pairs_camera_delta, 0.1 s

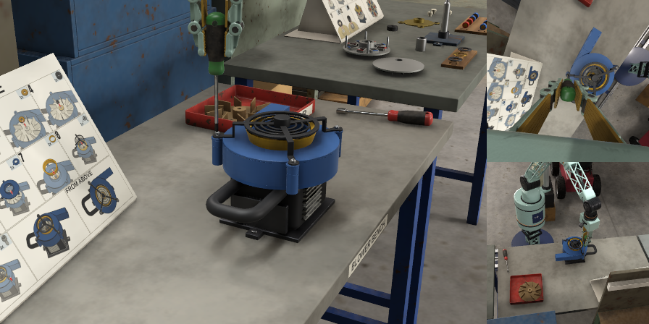R -44 -199 1174, -1 92 40, 99 6 -12, 30. Base. Camera 603, 0 -92 -40

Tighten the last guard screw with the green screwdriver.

position x=+1 y=+7 z=+2 rotation rx=-0.1 ry=+19.7 rz=+8.6 grip=-30 | base forward=+0 left=+0 turn_left=+0.0
